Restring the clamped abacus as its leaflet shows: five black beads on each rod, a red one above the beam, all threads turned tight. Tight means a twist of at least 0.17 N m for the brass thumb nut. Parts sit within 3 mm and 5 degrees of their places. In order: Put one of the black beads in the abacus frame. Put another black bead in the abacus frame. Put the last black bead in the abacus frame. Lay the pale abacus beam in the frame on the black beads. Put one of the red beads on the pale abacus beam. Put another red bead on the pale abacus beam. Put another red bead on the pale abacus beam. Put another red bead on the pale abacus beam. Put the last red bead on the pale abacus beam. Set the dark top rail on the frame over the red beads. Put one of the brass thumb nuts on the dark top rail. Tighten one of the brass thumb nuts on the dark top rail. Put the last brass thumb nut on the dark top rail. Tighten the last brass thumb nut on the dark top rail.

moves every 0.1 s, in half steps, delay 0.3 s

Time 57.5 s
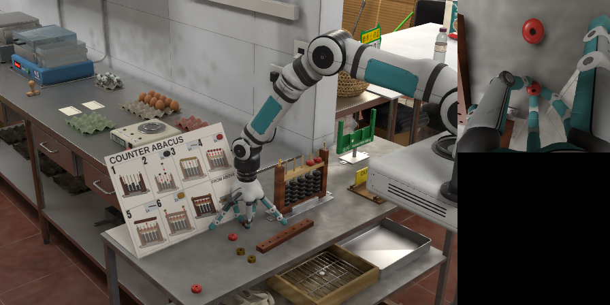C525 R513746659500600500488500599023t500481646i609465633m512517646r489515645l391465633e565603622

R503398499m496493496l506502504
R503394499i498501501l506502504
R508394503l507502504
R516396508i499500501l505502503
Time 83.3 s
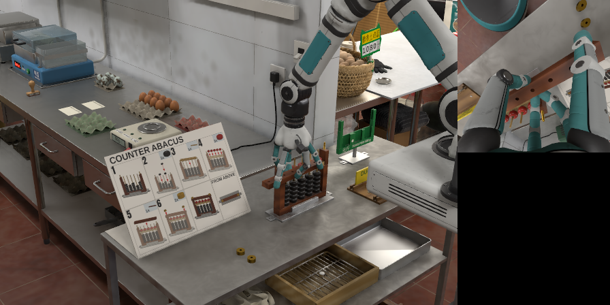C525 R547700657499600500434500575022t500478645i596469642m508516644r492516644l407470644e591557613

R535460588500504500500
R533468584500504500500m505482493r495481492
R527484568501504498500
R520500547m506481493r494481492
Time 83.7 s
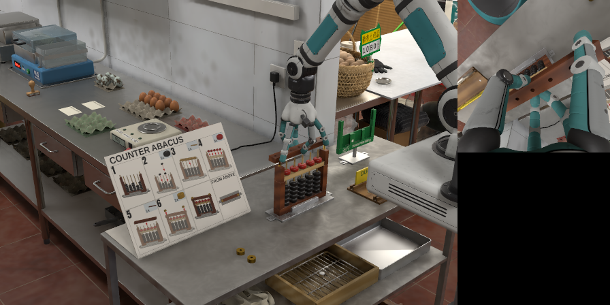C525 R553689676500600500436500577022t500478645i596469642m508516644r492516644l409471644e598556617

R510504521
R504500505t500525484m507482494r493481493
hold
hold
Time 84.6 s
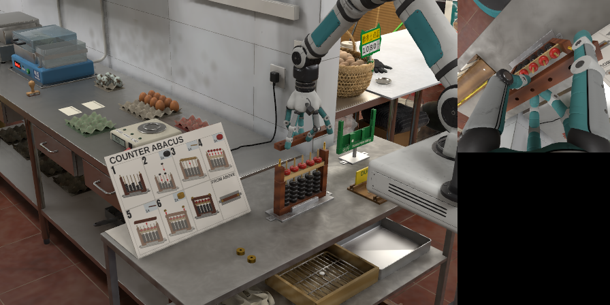C525 R558687689501600500438500578023t500478645i596469642m510515644r491515644l411471645e601559624

R503498499
hold
hold
R503512499
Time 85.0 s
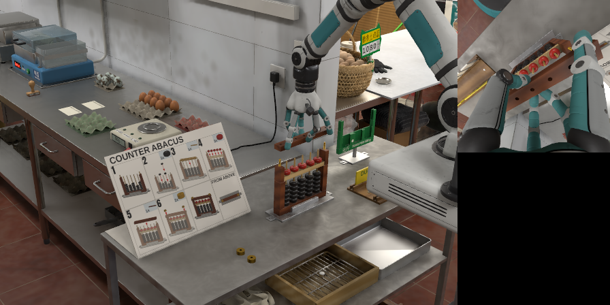C525 R558687689501600500438500578024t500477646i596469642m511515645r490515645l411471645e601559624

R502528501
R502532501t500526483m507482493
R502526501
R503514499
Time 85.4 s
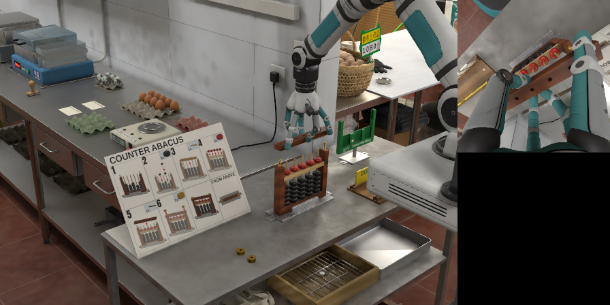C525 R558688689500600500438500578024t500477646i596469642m511515645r489515645l411471645e600560624

hold
hold
hold
R501504498
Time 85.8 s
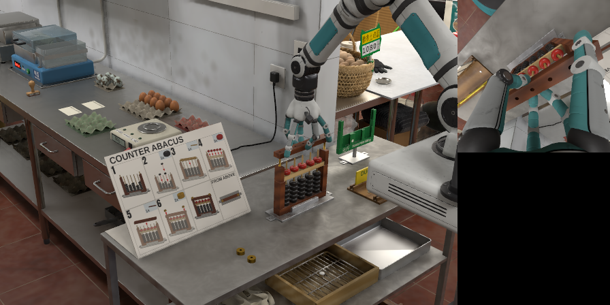C525 R557694689501600500438501578024t500477645i596469642m512515645r488515645l411471645e599563626

R501508498
R503512499
R503510499
hold
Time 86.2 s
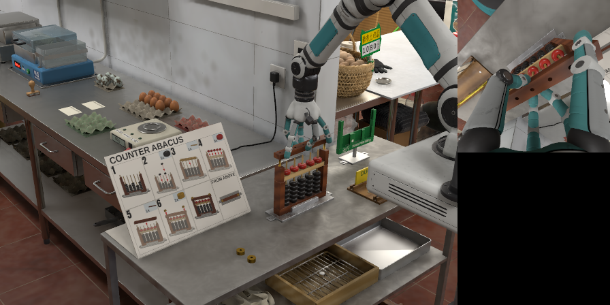C525 R557695689501600500438501578025t500477645i596469642m512515645r488515645l411471645e599563627

hold
hold
R503508499
R503518499t500521488m501488495r498487495
R503522499t500507497m501496499r499496499
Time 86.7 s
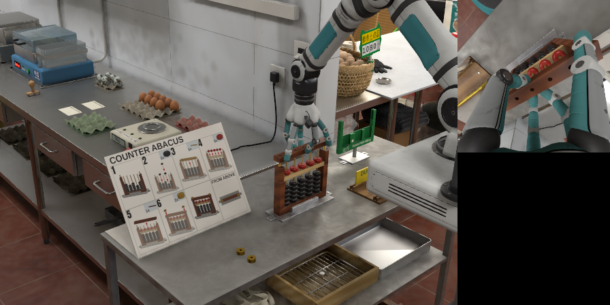C525 R557697689500600500438500578025t500477645i596469642m512515645r488515645l411471645e598564627

R503518499t500499500m501500500r499500500
R501510498m501500500r499500500
Rt500500499m501500500r499500500
R503498499t500500499m501501500r499500500
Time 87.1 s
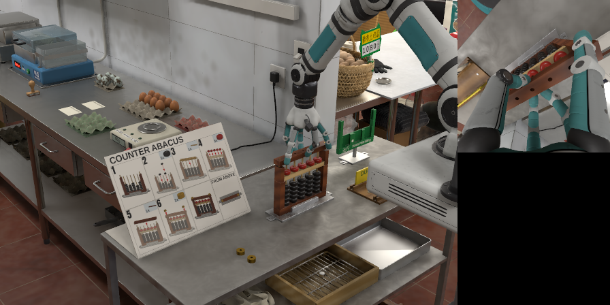C525 R558701689501600500438501578025t500477646i596469642m512516645r489515645l411471645e597566629

R503498499t500498500m503502500r498502500
Rt500495500i506498496m505506500r495506500l492497496
Rt500494500i509497494r495507500l487496493
Rt500497500i512496491m503505501r496506501l487496492
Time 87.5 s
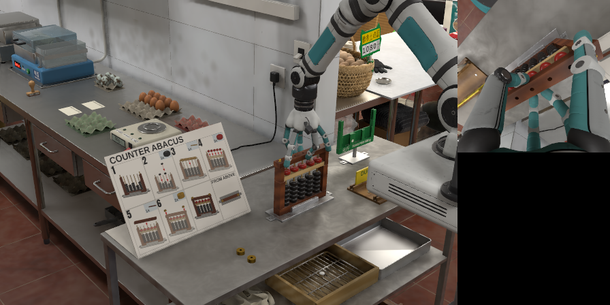C525 R557702689501600500438500578029t500474646i596469642m513517645r488517646l411471645e597567629

R503494499t500500501i510497492m501503501l487496491
R503476499i508497493l489496492
R503456499l492497493
R503446499i503499497l495498496
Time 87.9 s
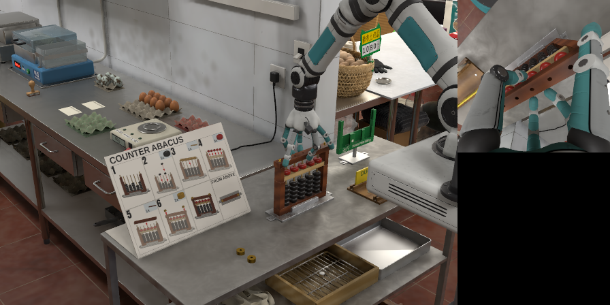C525 R557702689501600500438500578043t500469646i606466636m517522646r483523646l398467638e597567629

R503448499499498502500
R501468498
R501488498500500500500i503499497
R503498499
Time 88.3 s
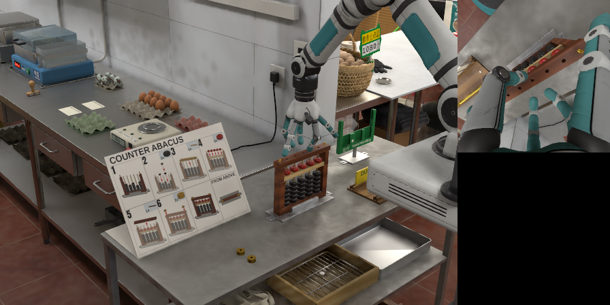C525 R558693689500600500437500578043t500470647i611464631m517523646r482524646l388464630e599563626

Ri503499497
hold
hold
Rt500497501i501500500m502503502r498503502l501500501
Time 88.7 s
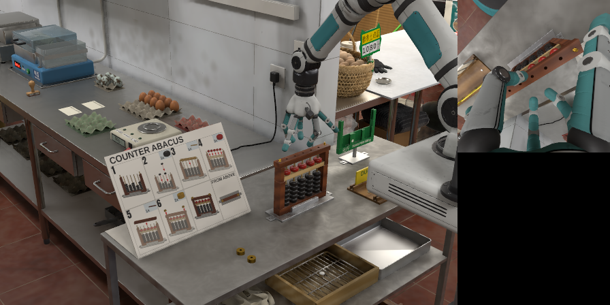C525 R557691689500600500437500578043t500470647i612464630m517523646r482524646l387463629e600561625

Rt500483505i494502505m511515505r490514505l507502506
Rt500464505i484505511m523532505r478531505l517506512
Rt500453500i478507514m530541500r470541500l523508515
Rt500460495i480507511m525535495r475535495l520507511
Rt500474494r485521494l512504506
hold
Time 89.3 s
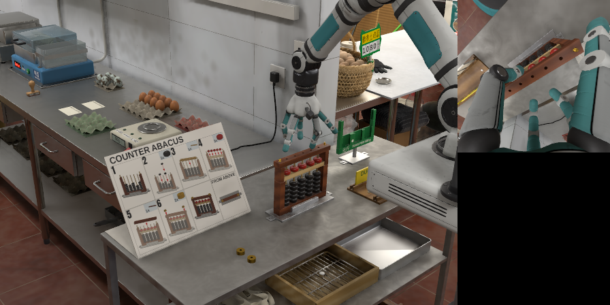C525 R557691689500600500437500578078t500452652i606466635m528538651r473537651l395466635e600561625

Rt500495499
Ri499500501
Rt500501500
R501494498t500508500i495501500m498497500r502497500l504501500
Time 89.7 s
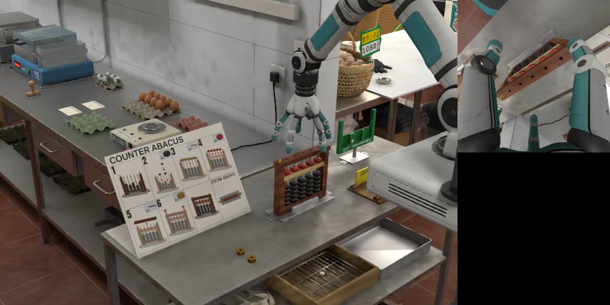C525 R557691689500600500437500578158t500411647i586472646m552571647r448571647l414472646e600561625

R501482496t500511500i492502500m496494500r504494500l507502500
R497472491t500511500i490503500m494492500r506492500l509503500
R489468481500498500500t500509500i491503500m494492500r506492500l510503500
R478474468500494500500t500506500i490503500m494492500r506492500l510503500
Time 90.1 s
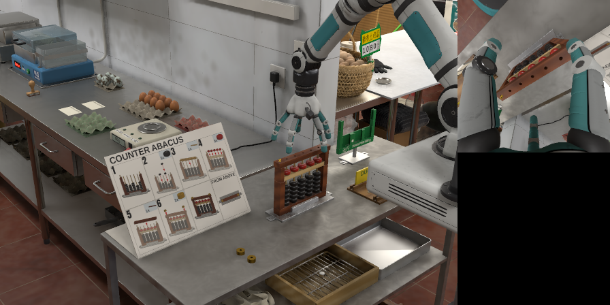C525 R557690689500600500437500578158t500412647i584473647m552572647r448572647l415473647e600561625

R469484456500488500500t500505500i490503500m494492500r506492500l510503500
R463496447500486500500t500504500i489504500m494491500r506491500l510503500
R462506446500486500500t500505500i489504500m493491500r506491500l511504500
R463512447500484500500t500506500i489504500m493491500r507491500l511504500
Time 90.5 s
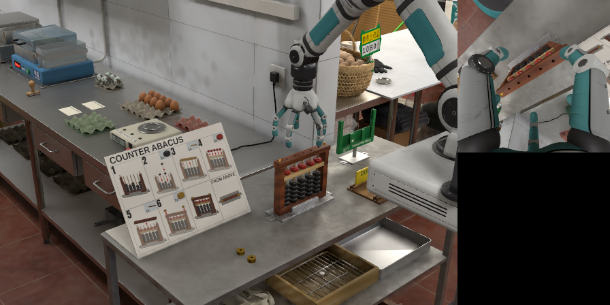C525 R555685685500600500436500576135t500425647i572476647m544561647r455561647l428476647e600557621

R462514448499484502500t500508500i489503500m493491500r507491500l511504500
R465516448499484502500t500508500i489503500m493491500r507491500l511503500
R465520448500486500500t500508500i489504500m493491500r507491500l511503500
R464522450500486500500t500509500i489504500m493490500r507491500l511503500
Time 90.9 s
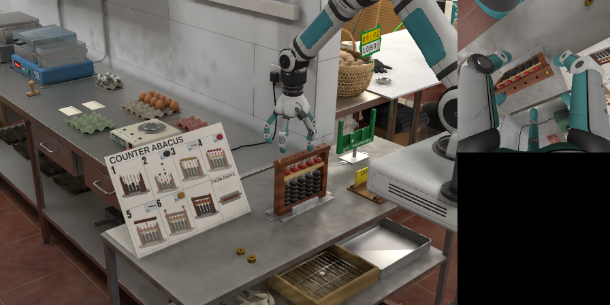C525 R546686674500600500427500569113t500431647i559481647m537551647r463551647l440481647e596556616

R466524451499484502500t500509500i489504500m493490500r507490500l511504500
R466524451499484502500t500509500i489504500m493490500r507490500l511504500
R467524449500486500500t500510500i489504500m493490500r507490500l512504500
R467524449500486500500t500510500i489504500m493491500r507491500l512504500
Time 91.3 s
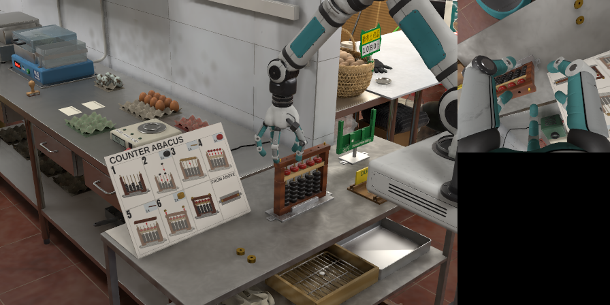C525 R538690663501600500420500560088t500442647i546485647m528540647r471540647l453484647e591557612

R467526452499484502500t500511500i494502500m497495500r504495500l505502500
R467528452499484502500t500511500i495501500m497495500r504495500l505502500
R467530452500486500500t500511500l504501500
R467532452500486500500t500506500
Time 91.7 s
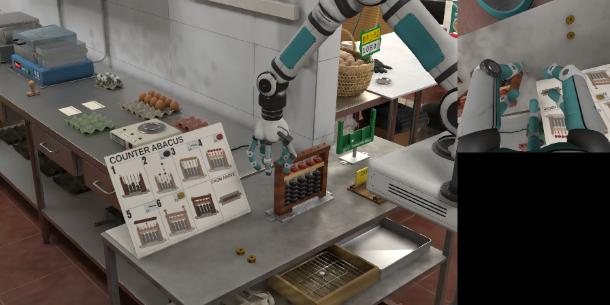C525 R530696652501600500414500551061t500454647i533490647m520528647r479529647l467489647e585559609

R468532455499484502500t500506499
R469534456499484502500t500505498i493502497m496495497r504495497l506502497
R469536456499484502500t500503500i499500500m500500499r500500499l500500499
R471540457500486500500l499500500
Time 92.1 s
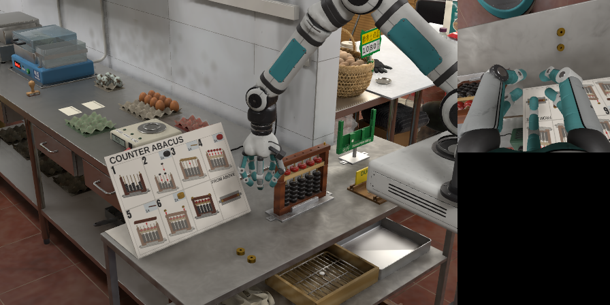C525 R522703641501600500409501541045t500467647i528491647m517524647r483524647l472491647e579563606

R473542461500486500500r498502501
R474546463501486503500m501501501
R477548466501486503500i501500500
R482552469500490500500
